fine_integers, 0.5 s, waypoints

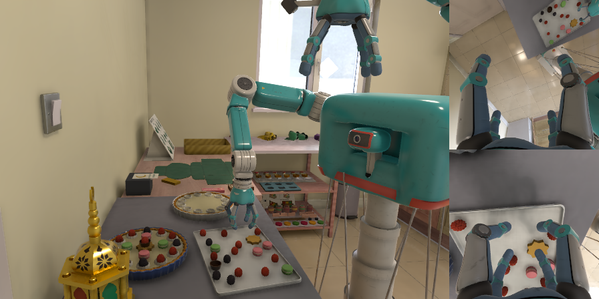R 427 -214 810, 1 0 -100, -47 88 0, 58, tips 0 -36 123, 36 0 123, 0 36 123, -36 0 123. L 523 220 1296, 0 0 -100, 0 -100 0, 126, tips 0 73 123, 73 0 123, 0 -73 123, -73 0 123. Base. Camera 952 605 1272, -47 -85 -21, -88 48 2
42728,-21391,80969,-7582,30422,-30,5824,0,-3608,12285,3555,0,12337,0,3556,12337,-3558,0,12337,52325,21967,129623,31411,-19,2,12610,0,7272,12312,7281,0,12308,0,-7279,12309,-7280,0,12308,0,0,0

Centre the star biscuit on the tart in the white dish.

41455,-17295,81044,-15794,27114,13,5810,0,-3605,12290,3614,0,12284,0,3616,12284,-3616,0,12284,52324,21965,129631,31412,-20,3,12610,0,7273,12312,7281,0,12308,0,-7279,12309,-7280,0,12308,-1,0,1
